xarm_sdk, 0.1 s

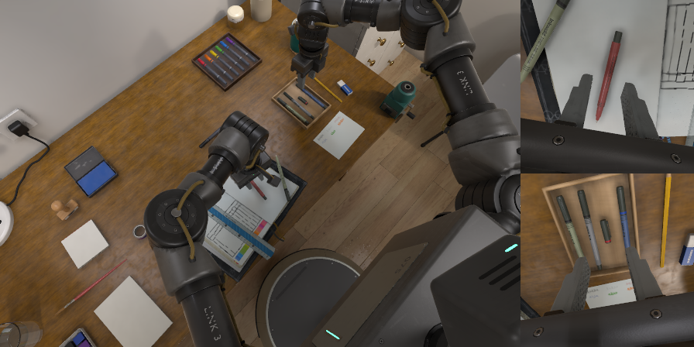R 592 -423 117, -5 0 -100, 3 -100 0, 40. L 482 -87 62, -10 -4 -99, 12 99 -5, 33. Camera 261 107 929, 24 -24 -94, -70 -71 0
right.set_servo_cartesian([591.6, -423.3, 117.3, 180.0, 3.1, 1.8])
right.set_gripper_position(313)
left.set_servo_cartesian([481.9, -86.9, 62.1, -177.0, -5.2, 172.6])
left.set_gripper_position(256)

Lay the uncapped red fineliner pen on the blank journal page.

right.set_servo_cartesian([591.7, -423.0, 117.3, 179.9, 3.1, 1.8])
left.set_servo_cartesian([483.8, -85.4, 101.9, -177.2, -5.3, 172.5])
left.set_gripper_position(313)
